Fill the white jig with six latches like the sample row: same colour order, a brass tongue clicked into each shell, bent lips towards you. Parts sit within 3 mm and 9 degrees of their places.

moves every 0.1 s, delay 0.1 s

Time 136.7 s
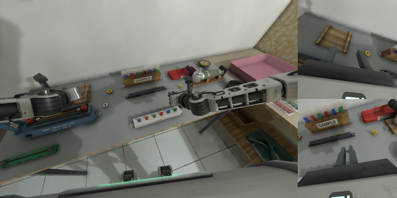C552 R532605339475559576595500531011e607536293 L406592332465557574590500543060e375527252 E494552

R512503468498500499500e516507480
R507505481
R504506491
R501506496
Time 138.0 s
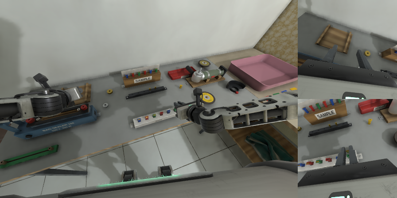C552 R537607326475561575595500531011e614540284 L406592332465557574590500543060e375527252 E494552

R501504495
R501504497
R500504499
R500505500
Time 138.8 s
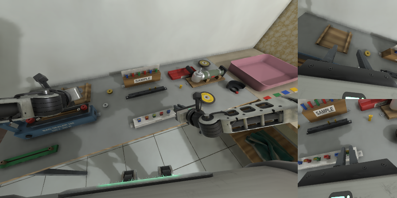C552 R537611324475561575595500531011e614542284 L406592332465557574590500543060e375527252 E494552

hold
hold
R500503500
R500506500
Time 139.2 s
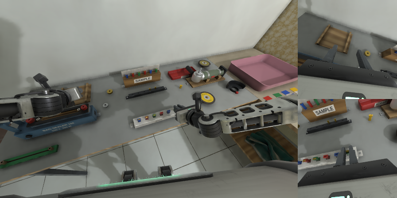C552 R537612324475561575595500531011e614543283 L406592332465557574590500543060e375527252 E494552

R499506500
R499505500500500500510
hold
hold
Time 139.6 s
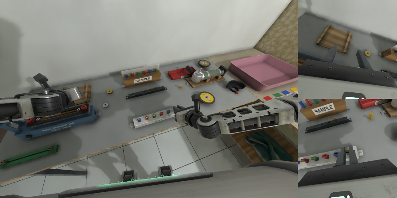C552 R537614324475561575595500531011e613544284 L406592332465557574590500543060e375527252 E494552

hold
hold
R500497500
R500495500
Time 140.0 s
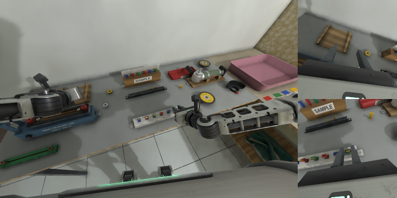C552 R537614324475561575595500531021e613545284 L406592332465557574590500543060e375527252 E494552

R500495501
R500496501500500500479
hold
hold
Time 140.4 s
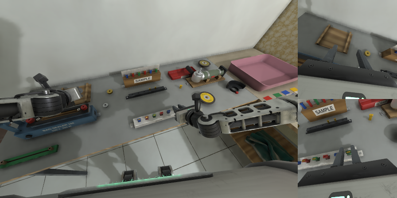C552 R537612325475561575595500531020e614544284 L406592332465557574590500543060e375527252 E494552

hold
hold
R500503500
R500506500
R500508500
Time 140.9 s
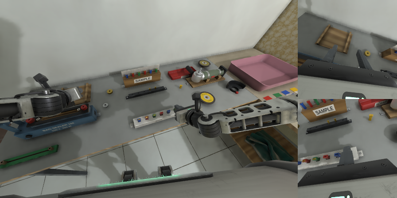C552 R537612325475561575595500531000e614544284 L406592332465557574590500543060e375527252 E494552

R500508499
R500508498
R501510499
R502511499
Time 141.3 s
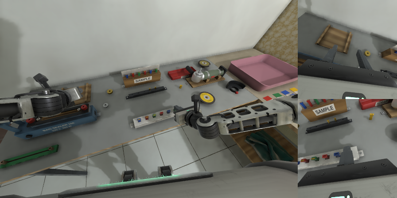C552 R537614325475560576595500531000e613545284 L406592332465557574590500543060e375527252 E494552

R502512498
R503513498
R503512498
R503509498
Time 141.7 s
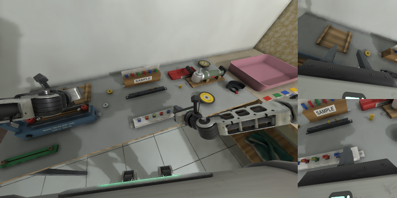C552 R536614325474558577595500532000e613546285 L406592332465557574590500543060e375527252 E494552

R503506498
R503502499
R501497500
R499493502497500499500
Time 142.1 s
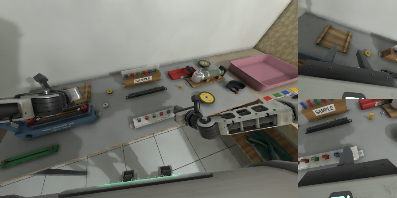C552 R537614325475560576595500531000e613545284 L406592332465557574590500543060e375527252 E494552

R495490506496500499526
R487494515492500498500
R479497526488500496500
R471499535483500494500
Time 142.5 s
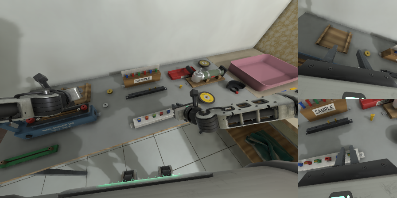C552 R535611326476564573595500531015e611542287 L406592332465557574590500543060e375527252 E494552

R466500540479500493500
R464500543478500493500
R463500543478501493500e446488532
R465501539479501494500
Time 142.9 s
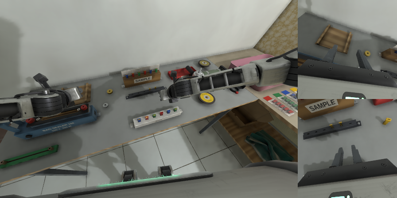C552 R522611342483583554595499532026e593533304 L406592332464557574590500543060e375527252 E494552

R470502534481500495500
R474501531484500495500
R479502524487500496500
R485503517490500497500
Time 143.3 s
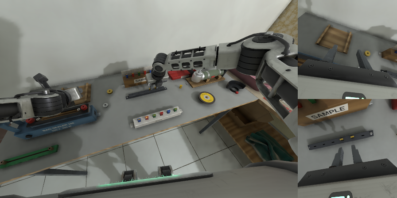C552 R506611360492597525595500531026e569533312 L406592332464557574590500543060e375527252 E494552

R491503512494501498500
R495503508497501499500
R498503504498500500500
R499503502
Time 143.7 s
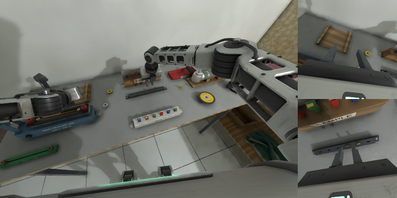C552 R501612366495599514595500531026e556537313 L406592332465557574590500543060e375527252 E494552

hold
hold
hold
R501507500501500499500
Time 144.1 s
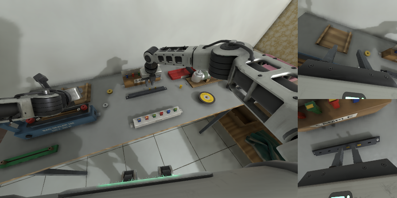C552 R501613366495599513595501531026e555538313 L406592332465557574590500543060e375527252 E494552

R501514501
R500516500
R499512500
R500509500
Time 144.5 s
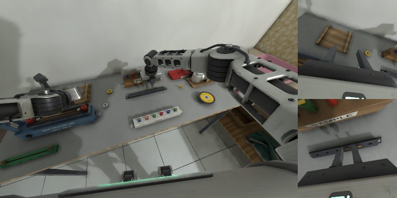C552 R501617366496599514595499531026e554540313 L406592332465557574590500543060e375527252 E494552

R500506500500501500474
hold
hold
hold
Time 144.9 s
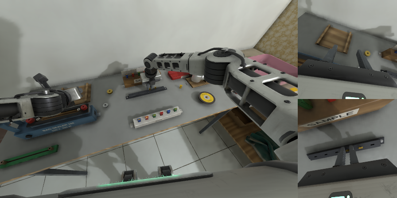C552 R501620366496599514595500531013e553542312 L406592332465557574590500543060e375527252 E494552

hold
R500495501
R500489501500502500500
R501482499500507500500
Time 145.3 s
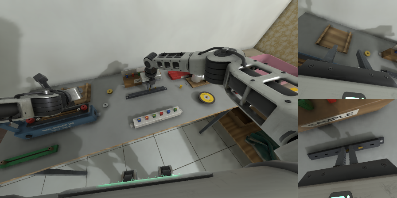C552 R501620366496599514595500531011e553542312 L406592332465557574590500543060e375527252 E494552

R501478496499514500500e504483503
R503479489498526500500
R506484481497537500500
R508491476496544500500
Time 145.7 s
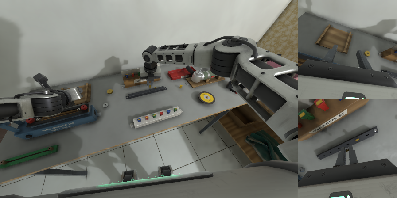C552 R501611364499599513600500508011e556536313 L406592332465557574590500543060e375527252 E494552

R508495474495547501500e513492499
R508497473496547502500e513492500
R508498473497547502500e516495499
R508498473498548502500e518497498
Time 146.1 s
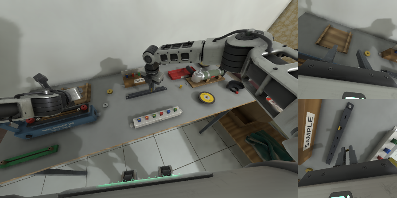C552 R506608352504600506578500438011e561532313 L406592332465557574590500543060e375527252 E494552

R509498473499548502500e518495498
R508497474500547501500e515493498
R508497473500547499500
R508498473499548497500
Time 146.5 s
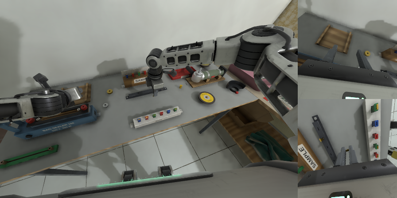C552 R509607340505600502519501402011e569530313 L406592332465557574590500543060e375528252 E494552

R509498474499548495500
R509498474498547494500e503496500
R508498474497546494500e505496499
R508498474496546495500e507498499
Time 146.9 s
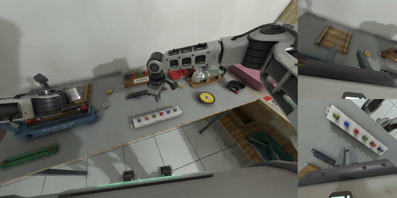C552 R513606329511599495451501413011e572528312 L406592332465557574590500543060e375527252 E494552

R507498475495544496500
R506500479496537497500
R505503484496528498500
R503505489497519499500
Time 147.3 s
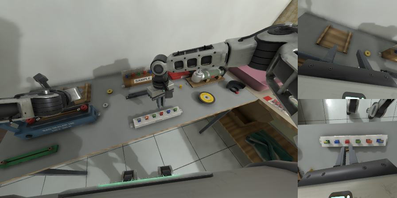C552 R516606319510598482411501455011e576528311 L406592332465557574590500543060e375527252 E494552

R502506494498511499500
R500505497499505500500
R500504499500502500500
hold
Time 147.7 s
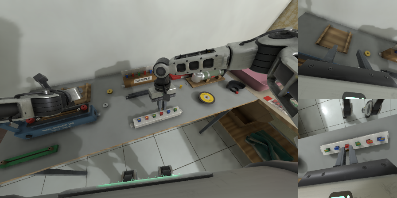C552 R517608317508597478405500469011e578530310 L406592332465557574590500543060e375527252 E494552

R500501500
hold
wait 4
R501502498
R503504497500500501500
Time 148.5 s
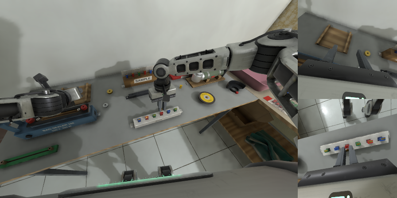C552 R517608317508597479405501469011e578531310 L406592332465557574590500543060e375527252 E494552

R503505497
R502505498
R501505499
R500505500
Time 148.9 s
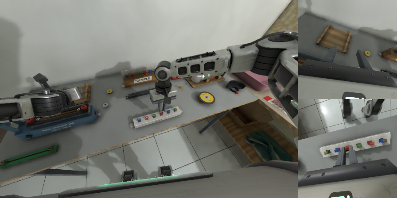C552 R518611315507597478405500469011e579532310 L406592332465557574590500543060e375527252 E494552

R500505500
R500506500
hold
hold
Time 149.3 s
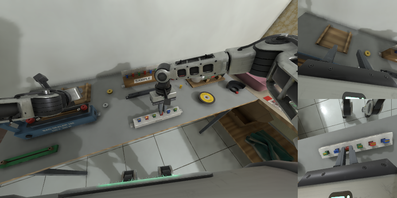C552 R518613315507597478405500469011e579533310 L406592332465557574590500543060e375527252 E494552

R500500500
hold
R500501500
R500503500
R500506500
R500506500
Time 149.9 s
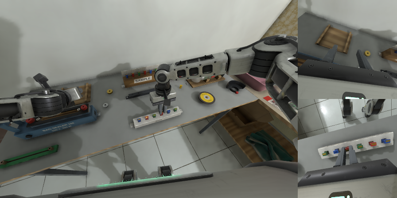C552 R518614315507597478405500469011e579533310 L406592332465557574590500543060e375527252 E494552

R500505500500500500510
hold
hold
hold
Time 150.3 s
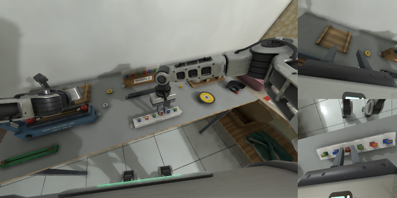C552 R518616315507597478405500469021e579535310 L406592332465557574590500543060e375527252 E494552

hold
R501497500
R501495499
R501495499e501495500
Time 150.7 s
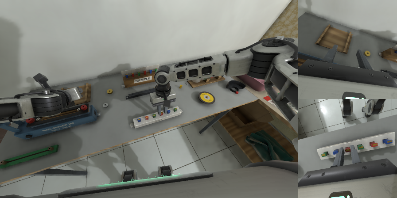C552 R518615315507597478405500469021e579534310 L406592332465557574590500543060e375527252 E494552

R501497498500500500479e501495500
hold
hold
R500499500
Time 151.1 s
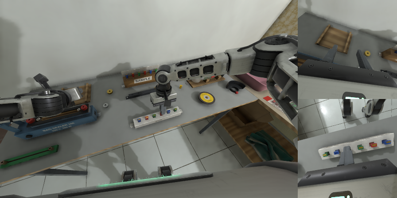C552 R518614315507597479405500469000e579533310 L406592332465557574590500543060e375527252 E494552

R500500500
R500503500
R500506500
R500508500
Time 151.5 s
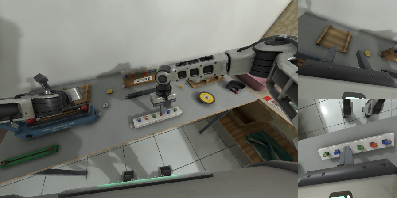C552 R518615315507597478405500469000e579533310 L406592332465557574590500543060e375527252 E494552

R500509500
R500510500
R500512500
R501513499
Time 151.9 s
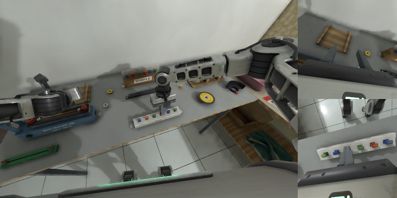C552 R518616315507597479405500469000e579535310 L406592332465557574590500543060e375528252 E494552

R501515499
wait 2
R501511499
R501507499
R501502499
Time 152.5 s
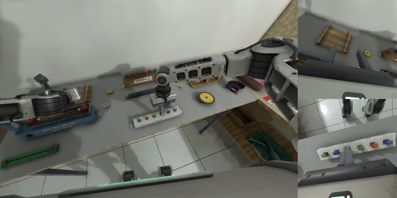C552 R518616315507598479405500469000e579535310 L406592332465557574590500543060e375528252 E494552

R501497499
R500493501500498500500
R499490503500495500526
R498492508500486500500
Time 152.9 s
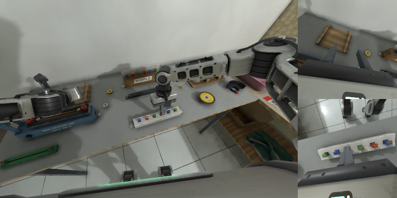C552 R518614315507597479405500468000e579534310 L406592332465557574590500543060e375527252 E494552

R498496515501475500500e488495504
R498498522501465500500e484494505
R497498526501458501500e482494505
R496499528501455501500
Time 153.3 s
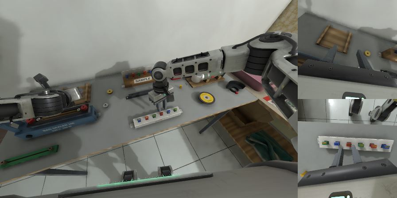C552 R518612321514598483422500438026e575532311 L406592332465557574590500543060e375527252 E494552

R497500528501454501500
R497500528501453501500
R496500528501453501500e490496502
R496500528500453501500
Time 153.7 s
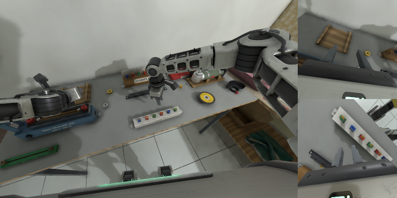C552 R516612331519598494470500405026e569531313 L406592332465557574590500543060e375527252 E494552

R496499529500453501500
R496499529500453501500
R496500528500453501500e500500500
R496500528499453501500e499498500
